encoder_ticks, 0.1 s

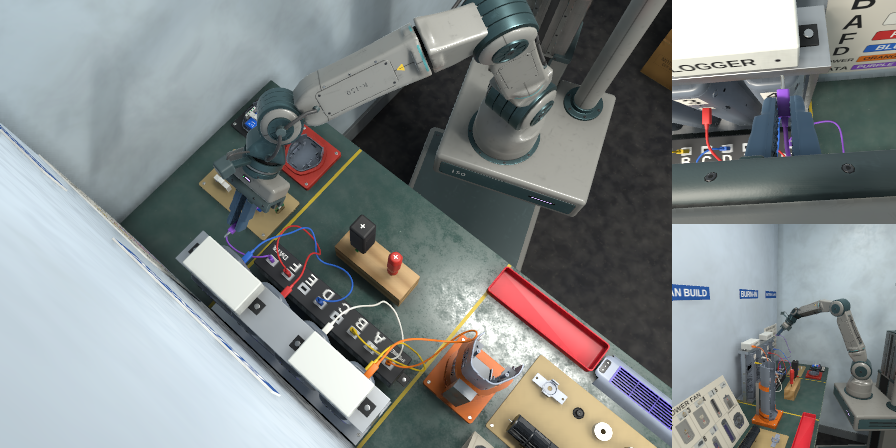R joints 26 19 -23 89 -143 -42 -47, 551 -395 378, 61 -22 -76, -34 -94 0, 10. Torso joints 464. Camera 804 -52 1351, -30 -17 -94, -37 93 -5
2349,2262,1785,3064,425,1575,1508,10,464

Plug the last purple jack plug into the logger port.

2353,2280,1793,3045,441,1576,1501,0,464
